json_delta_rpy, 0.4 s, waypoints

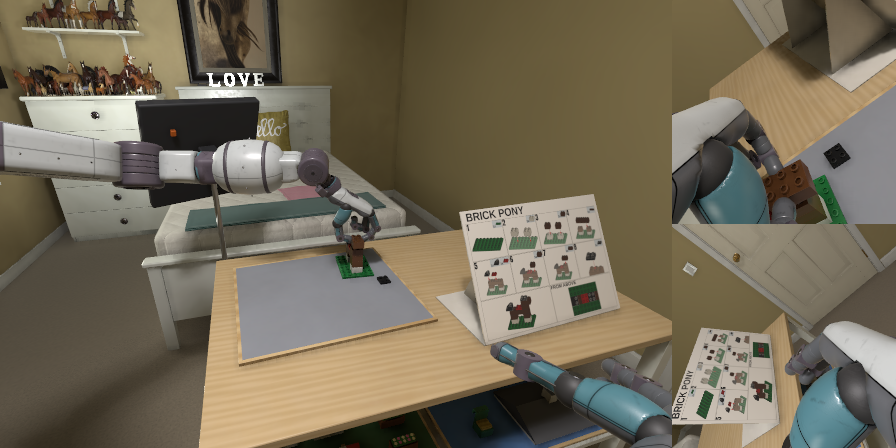R 670 -533 252, 52 82 -24, 76 -57 -31, 119, tips 21 -14 152, 30 130 154, 6 130 155. L 920 44 110, 0 0 -100, -88 48 0, 13, tips 25 -35 133, 26 -81 135, 8 -56 79. Base. Camera 303 -574 541, 60 69 -40, 75 -66 0

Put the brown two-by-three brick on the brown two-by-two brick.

{"right": {"position": {"x": -0.8, "y": -0.7, "z": 0.6}, "rotation": {"roll": -0.2, "pitch": -0.5, "yaw": -0.3}, "thumb": {"thumb_x": -0.1, "thumb_y": 0.0, "thumb_z": 0.0}, "middle": {"middle_x": -0.1, "middle_y": 0.0, "middle_z": 0.0}}, "left": {"position": {"x": 1.5, "y": -0.7, "z": -2.0}, "rotation": {"roll": 0.2, "pitch": -0.2, "yaw": -0.1}, "grip": 0.00, "thumb": {"thumb_x": 1.9, "thumb_y": -15.2, "thumb_z": -5.5}, "index": {"index_x": 2.8, "index_y": 16.0, "index_z": -6.8}, "middle": {"middle_x": 0.0, "middle_y": 0.8, "middle_z": 0.6}}, "base": {"forward": 0.0, "left": -0.4, "turn_left": 0.0}}
